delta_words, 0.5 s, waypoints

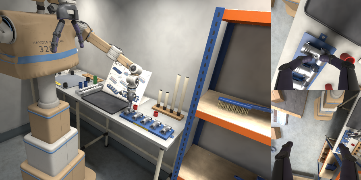R -243 129 673, 0 100 0, 38 0 92, 126, tips 0 -74 146, 0 74 147. L 22 622 1088, 0 100 0, 11 0 99, 17, tips 0 17 130, 0 -17 131. Base. Camera 670, 4 39 92, 99 -10 0

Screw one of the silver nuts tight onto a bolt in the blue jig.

R right 0 tipaway 0 L left 1 down 2 near 1 ccw 20 close 1t500500500i500500500 B500500500
